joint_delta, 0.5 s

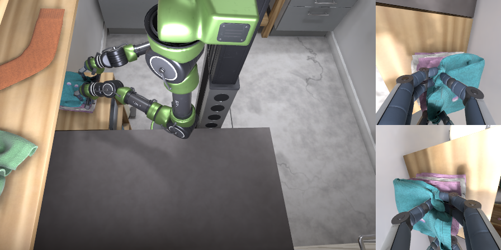R joints -26 -15 104 -49 -28 -122, 509 -78 95, 51 9 -85, -86 1 -51, 4, tips 0 -12 144, 12 9 145, -12 9 146. L joints -30 -13 102 -47 -29 -125, 510 39 94, 50 -13 -86, 86 -6 51, 1, tips 0 10 144, 12 -7 145, -12 -9 146. Torso joints 721. Base. Camera 87 666 1186, -7 -42 -91, -100 1 7

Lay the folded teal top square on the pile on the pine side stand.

R509504519618462393525t500489501i500515502m500514501 L505505521606451402527t500513502i500484502m500485501
